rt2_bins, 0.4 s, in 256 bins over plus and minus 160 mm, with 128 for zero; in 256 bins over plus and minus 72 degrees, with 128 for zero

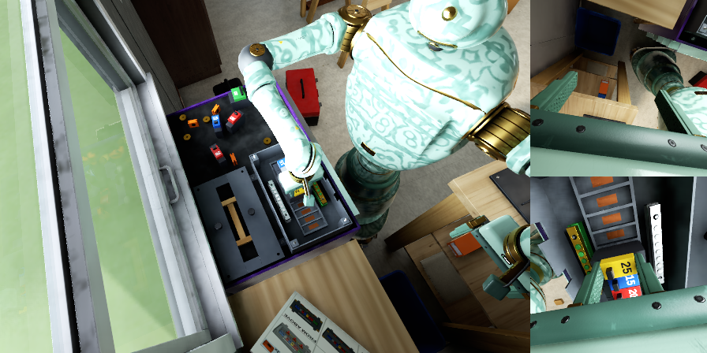R 445 -22 89, 1 0 -100, 96 -29 1, 43. L 347 368 303, -2 0 -100, -23 -97 0, 110. Base. Camera 676 194 907, -20 -35 -91, -77 63 -8

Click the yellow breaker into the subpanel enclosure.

0 128 128 123 128 128 128 178 128 128 128 128 128 128 0 128 128 128
